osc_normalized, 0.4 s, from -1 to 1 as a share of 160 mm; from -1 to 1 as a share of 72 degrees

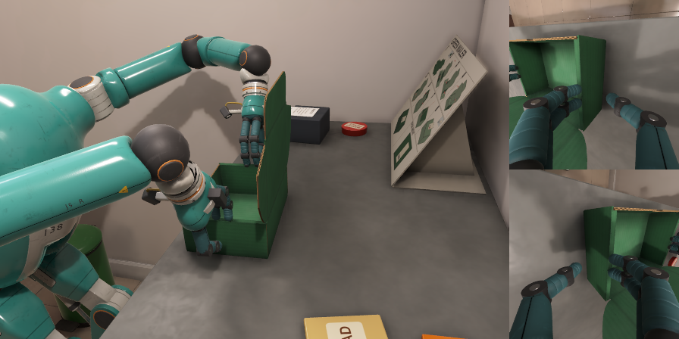R 583 -126 922, 3 53 -85, -8 85 52, 38, tips 0 -27 145, 12 29 146, -12 28 146. L 570 146 924, 9 -52 -85, -1 85 -52, 35, tips 0 26 145, 12 -26 146, -12 -26 146. Base. Camera 829 -660 1321, -28 85 -44, 96 28 -7

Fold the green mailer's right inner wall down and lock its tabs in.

[0.000, 0.000, 0.000, 0.000, 0.000, 0.000, 0.63, 0.000, 0.000, 0.000, 0.000, -0.016, 0.005, 0.000, -0.012, -0.002, 0.000, 0.000, 0.000, 0.000, 0.000, 0.000, 0.69, 0.000, 0.000, 0.000, 0.000, 0.000, 0.000, 0.000, 0.000, 0.000, 0.000, 0.000, 0.000]
